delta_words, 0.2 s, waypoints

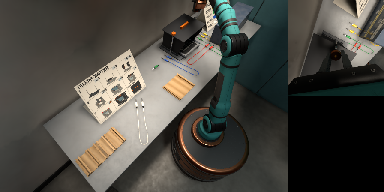R 403 788 1291, 0 100 0, 100 0 -6, 31. Base. Camera 1058, 0 84 54, 100 0 0

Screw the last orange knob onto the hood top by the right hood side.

R down 4 near 1 tipaway 0 close 12 B500500500
